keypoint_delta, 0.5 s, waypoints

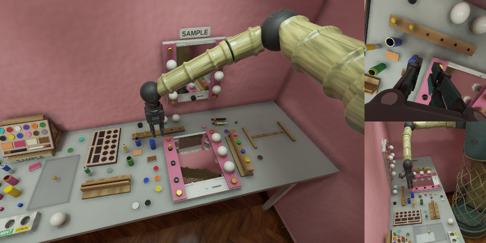R -125 625 545, 0 100 -1, 97 0 25, 25. Camera 1541, 0 72 70, 100 0 0

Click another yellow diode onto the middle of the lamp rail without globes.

R420509562500500502500500502
